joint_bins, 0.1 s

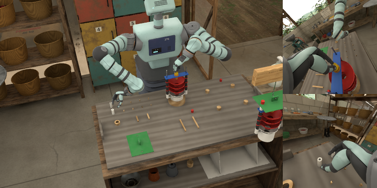R joints 103 67 -122 116 -134 122 5, 378 -398 78, 29 -51 -81, -87 -50 0, 23, tips 12 15 104, 13 63 105, 5 37 62. L joints 74 38 -33 110 118 -102 57, 406 -5 260, -22 -14 -97, -50 87 -1, 0, tips 13 -30 104, 13 -48 105, 5 -36 62. Torso joints 270. Base. Camera 1873 -493 1306, -78 14 -62, 24 97 -8

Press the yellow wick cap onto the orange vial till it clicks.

128 128 128 128 128 128 128 73 128 128 128 128 128 128 128 128 128 128 128 128 127 127 128 127 0 128 128 128 128 128 128 128 128 128 128 128 128 128
